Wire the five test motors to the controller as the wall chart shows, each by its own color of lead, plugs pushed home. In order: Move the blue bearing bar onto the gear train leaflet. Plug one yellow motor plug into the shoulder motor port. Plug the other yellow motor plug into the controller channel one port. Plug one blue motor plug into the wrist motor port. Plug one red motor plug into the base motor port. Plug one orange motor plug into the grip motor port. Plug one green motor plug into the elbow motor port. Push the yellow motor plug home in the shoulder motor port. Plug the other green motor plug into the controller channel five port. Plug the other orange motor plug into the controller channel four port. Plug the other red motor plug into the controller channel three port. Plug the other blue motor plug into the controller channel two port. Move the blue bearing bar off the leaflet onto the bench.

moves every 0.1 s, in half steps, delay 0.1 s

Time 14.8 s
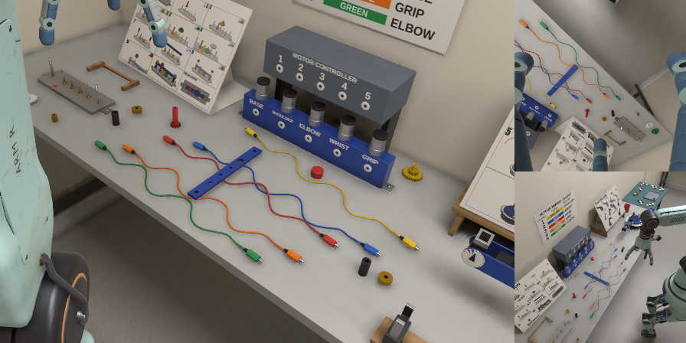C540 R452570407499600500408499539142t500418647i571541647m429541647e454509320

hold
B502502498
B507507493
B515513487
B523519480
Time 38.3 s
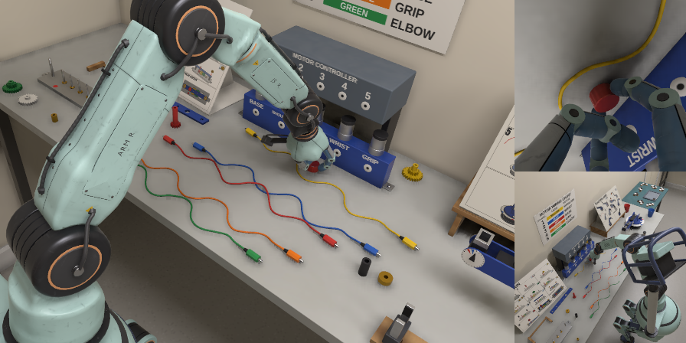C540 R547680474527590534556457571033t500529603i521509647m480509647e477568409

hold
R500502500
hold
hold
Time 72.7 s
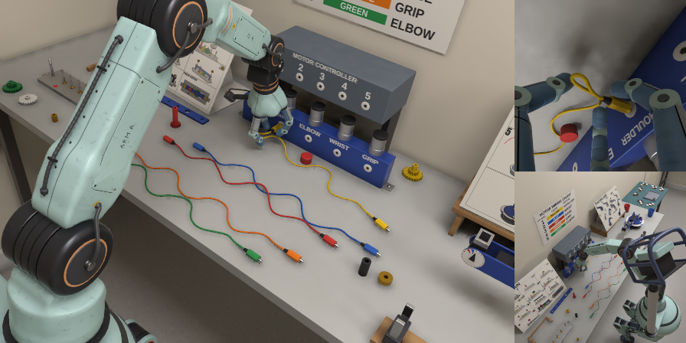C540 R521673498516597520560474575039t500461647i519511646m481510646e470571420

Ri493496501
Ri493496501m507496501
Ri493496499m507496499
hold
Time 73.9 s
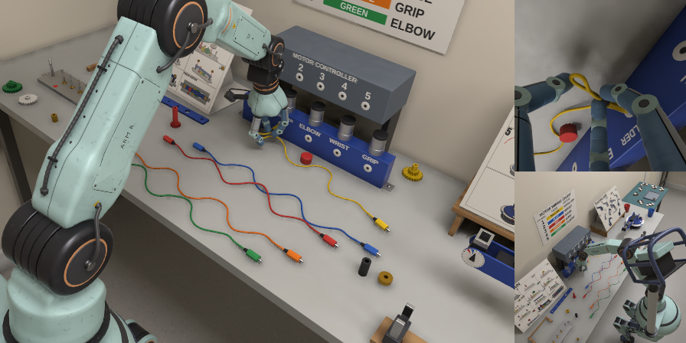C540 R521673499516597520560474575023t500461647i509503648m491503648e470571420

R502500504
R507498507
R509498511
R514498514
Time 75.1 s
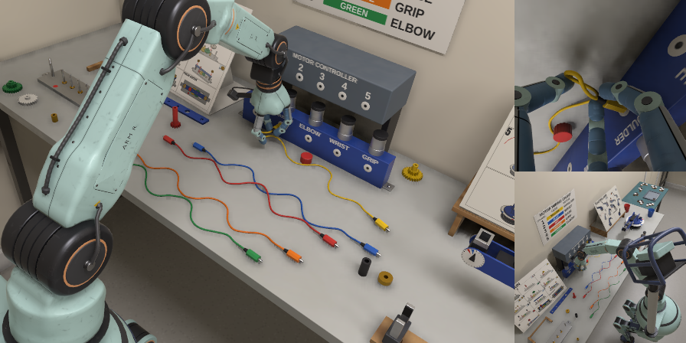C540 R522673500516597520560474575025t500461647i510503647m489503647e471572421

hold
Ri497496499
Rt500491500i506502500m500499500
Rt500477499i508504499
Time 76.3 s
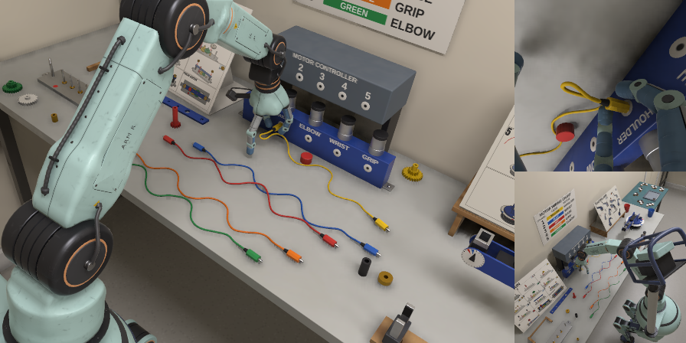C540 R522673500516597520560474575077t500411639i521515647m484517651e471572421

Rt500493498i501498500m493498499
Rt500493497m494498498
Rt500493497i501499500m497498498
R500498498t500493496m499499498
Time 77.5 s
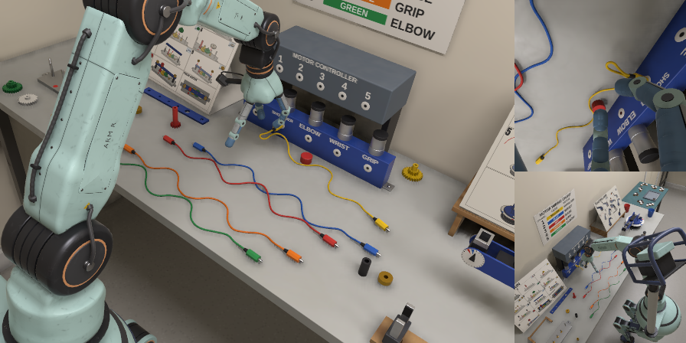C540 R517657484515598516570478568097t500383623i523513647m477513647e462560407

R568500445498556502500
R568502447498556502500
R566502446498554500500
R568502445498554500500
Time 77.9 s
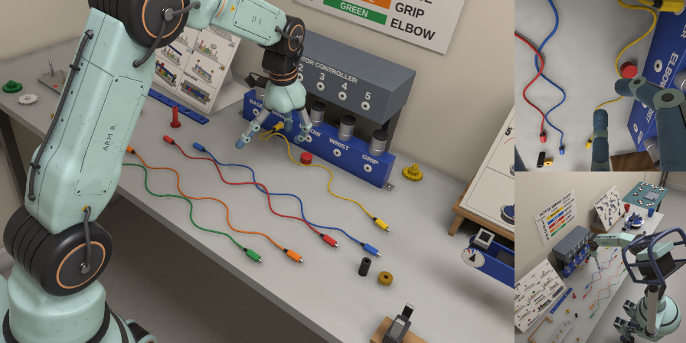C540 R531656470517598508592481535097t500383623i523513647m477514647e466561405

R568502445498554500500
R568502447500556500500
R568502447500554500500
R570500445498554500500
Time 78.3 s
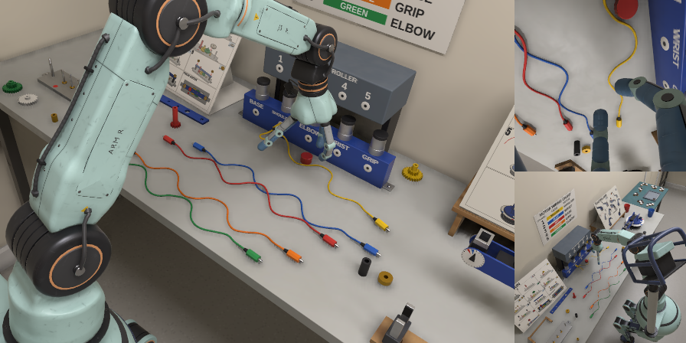C540 R546656458518598500598482495097t500383623i523513647m477514647e472564406

R568500445500554500500
R568502445500554500500
R572510443500554500500
R574520443500552500500
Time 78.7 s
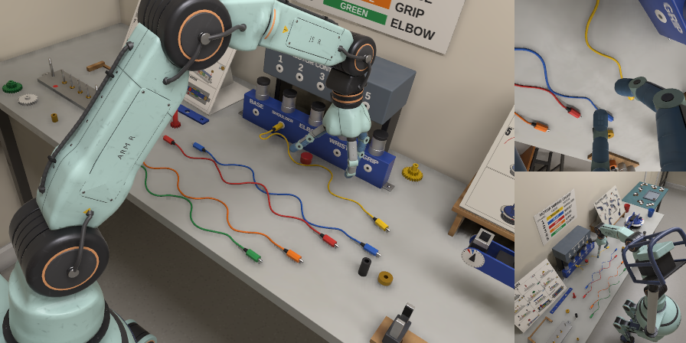C540 R561657446515599493588483455097t500383623i523513647m477514647e481569406

R566538448500540500500
R557552455500528498500
R542550467500518498500
R527540476500510498500
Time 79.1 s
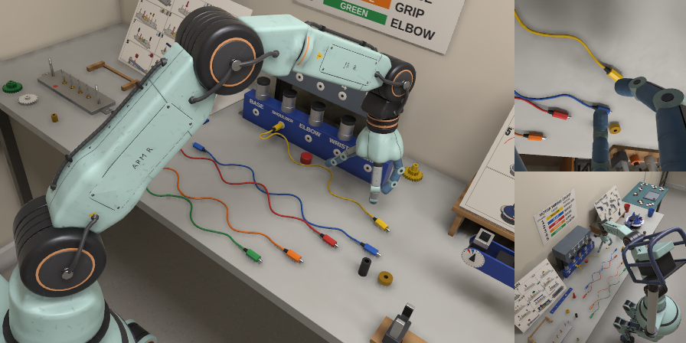C540 R575664435511599489570484430097t500383623i523513647m477514647e493577405

R515524488
Rt500499499
hold
hold
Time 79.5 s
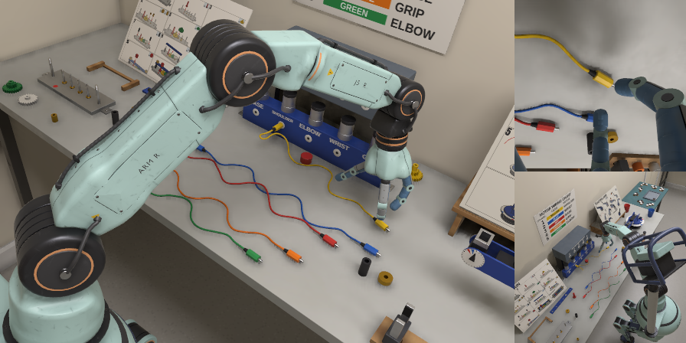C540 R579670431511599488566484427097t500383622i523513647m477514647e496580405

R499514504500508500500t500501501
R499530506500516500500t500501501
R499534506498516500500
R499528506500512500500t500499499
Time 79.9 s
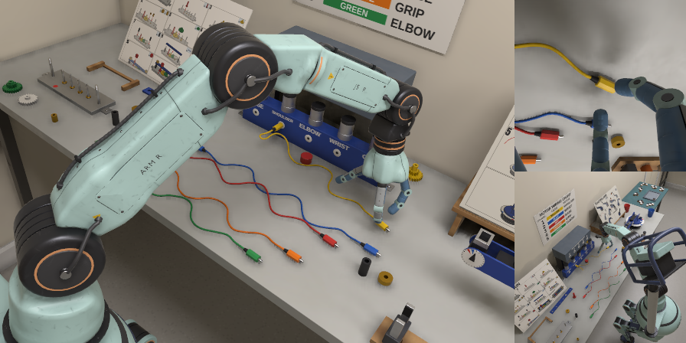C540 R579674432510599487561483422097t500384623i523513647m477514647e497582406

R499526506
R499524504500502500500
R498514502t500501501
R498506502
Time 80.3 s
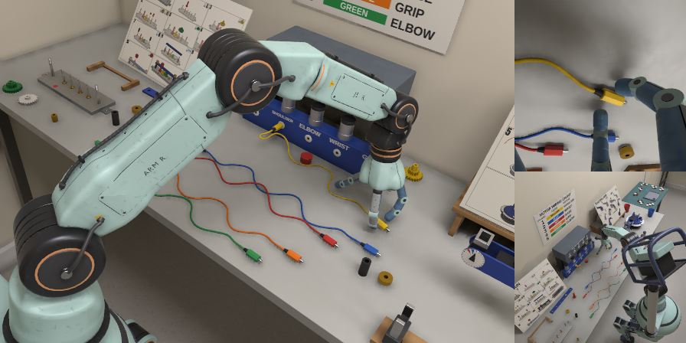C540 R579680433509599486557483420097t500383622i523513647m477514647e499584407

Rt500501500
Rt500499499
Rt500498498i492495499m508495499
Ri493496501m507495501
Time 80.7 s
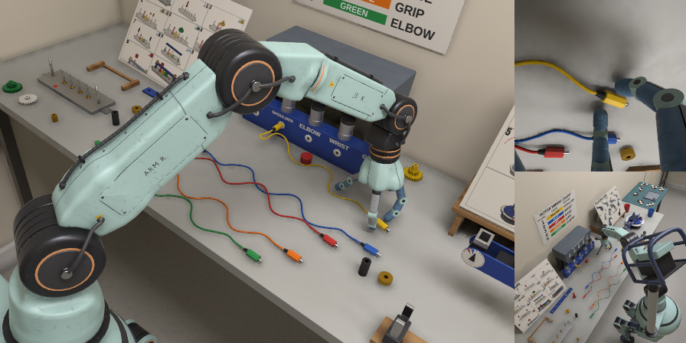C540 R579680433509599486558483420096t500384623i522513647m478513647e499585408

Rt500501500i493496501m507495501
Rt500501501i492495500m508495500
Rt500499499i492495499m508496499
hold
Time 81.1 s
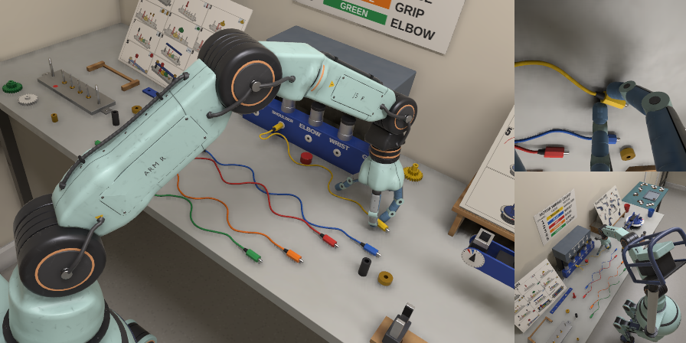C540 R579680433509599486558483420082t500384624i514508648m487507648e499585408

Ri491495497m509496497
Ri487494495m512495495
Ri485495493m515494493
Ri482496491m517495491
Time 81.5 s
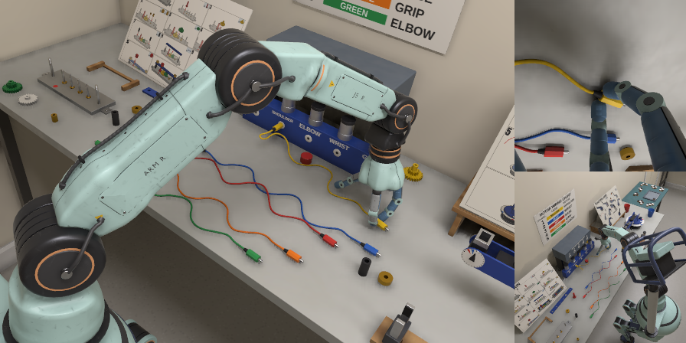C540 R579680433510599486557483420080t500382622i512504648m488504648e499585408

R500502500i481498491m519497491
Ri480500490m520499490
hold
R500498500t500521517i490496488m510497488
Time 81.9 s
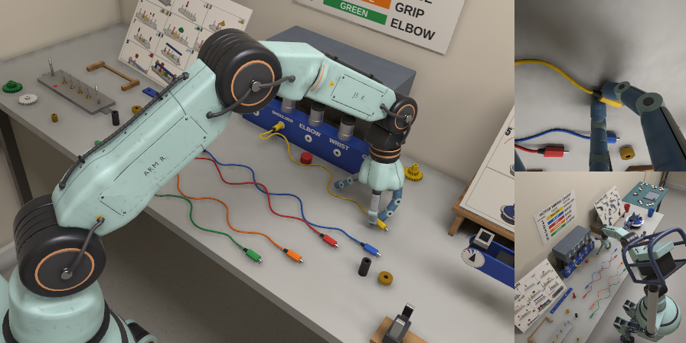C540 R579680433510599486558483420079t500382622i511505648m489504648e499585408

R498482502t500548525i489495485m511496485
R497462506
R493444509t500532508i488498490
R493436511t500524502
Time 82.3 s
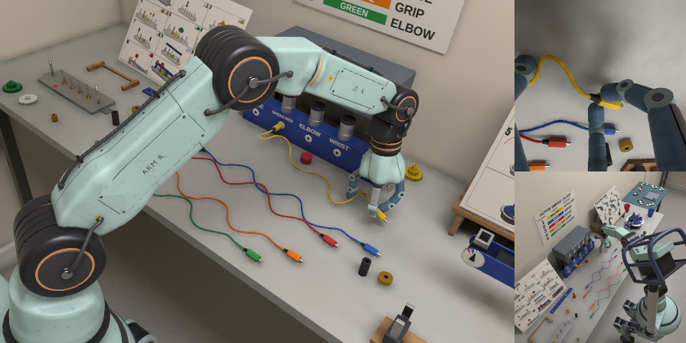C540 R578674434510599486558483420050t500426646i513502640m488501639e498583407

R493436511t500521500
R493438509t500516500
R493448507t500512500
R495462507t500512496
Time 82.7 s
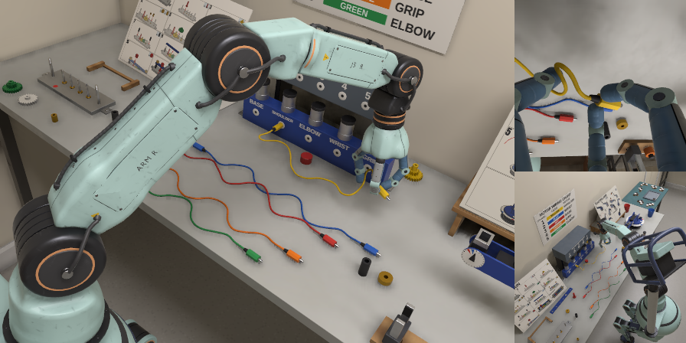C540 R576660436510599486558483420034t500449647i513502640m488501639e494579407

R497474504t500512492
R498482502t500512489
R500490502t500512490
Rt500510493
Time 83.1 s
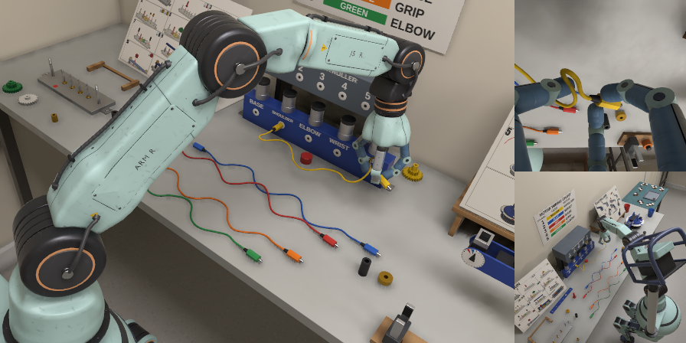C540 R576655437510599486558483420024t500464638i513502640m488501639e493578406

hold
Rt500504499
Rt500501502
Rt500499506m511500494
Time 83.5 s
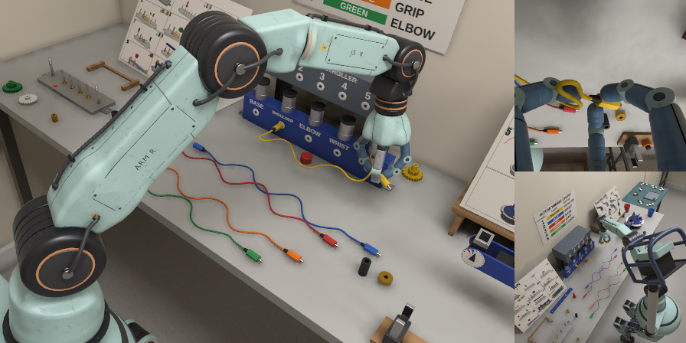C540 R576655437509599486558483420019t500472633i513502640m488501639e493578406

Rt500500504
hold
Rt500501500
Rt500500501
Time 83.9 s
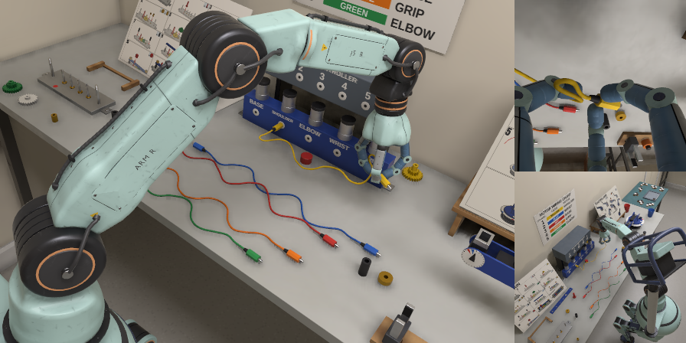C540 R576655437509599486558483420020t500471638i512502639m488501639e493578406

hold
hold
hold
hold
R480490502496490497500
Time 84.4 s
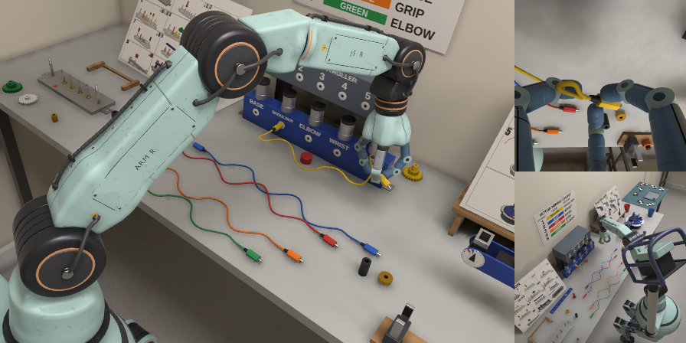C540 R576655437509599486558483420020t500470640i512502639m488501639e493578406

R458476505491478493500
R433460510486466488500
R417454512484458482500
R407448513483452480500
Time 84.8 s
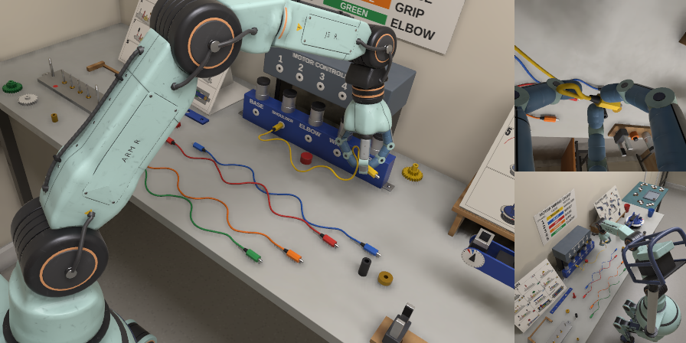C540 R565649439520596482570473434020t500470639i512502639m488501639e483570405

R403448514485450480500
R402452524490448483500
R402456538493446489500
R406462554495444495500
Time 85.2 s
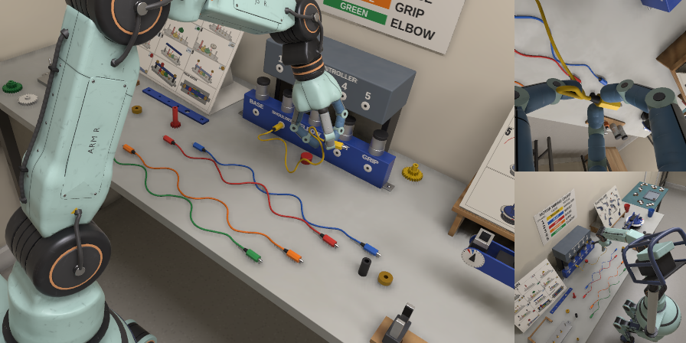C540 R544638443541590485584456468020t500470639i512502639m488501639e460556396

R407468564500444498500
R408470570500444500500
R408470572500444502500
R410470572500444504500
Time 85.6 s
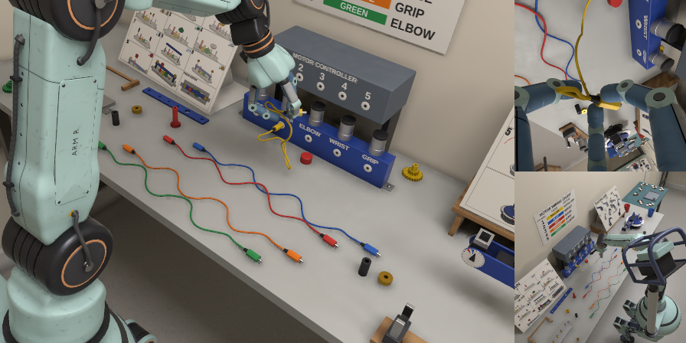C540 R524630458547588503588453507020t500470639i512502639m488501639e448551386

R417470575500442504500
R442476582500442502500
R473484588500444502500
R510492596500444502500
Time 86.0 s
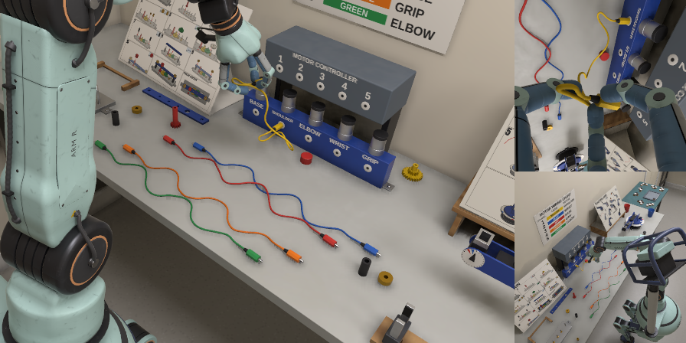C540 R508624475541589522577454543020t500470639i512502639m488501639e446550382

R536498598500446502500
R543502583500456502500
R536502560502470502500
R520500530502484500500
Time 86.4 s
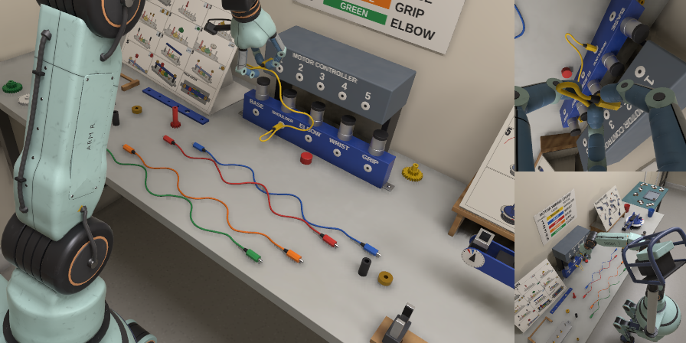C540 R514624494530589534558455568020t500470639i512502639m488501639e453554395

hold
hold
hold
R500500502
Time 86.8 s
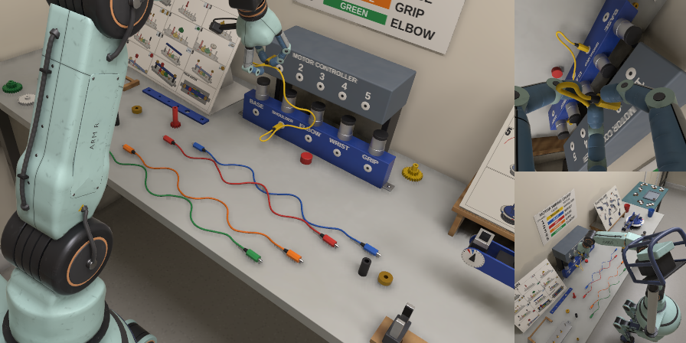C540 R515624496528589536554454570020t500470639i512502639m488501639e455555398

hold
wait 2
R497516504498500502500
R494534513497498504500
R495550523495496507500
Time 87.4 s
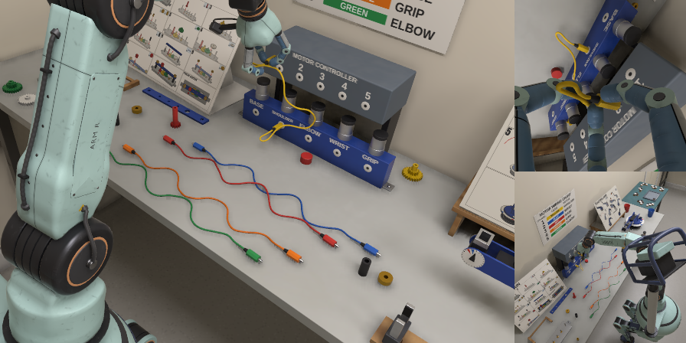C540 R515625496528589535555455571020t500470639i512502639m488501639e455555399

R498556531493494507500
R504544534495496507500
R512526533497496504500
R518510528496498502500
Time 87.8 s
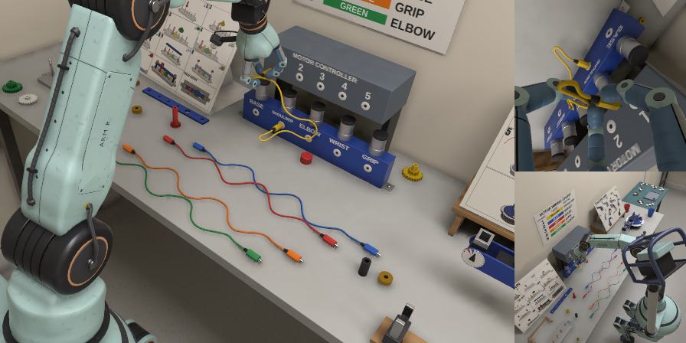C540 R514636503522592532554461574020t500470639i512502639m488501639e459559407

R519502524498498502500
R512500515
R504500503500500500500
hold
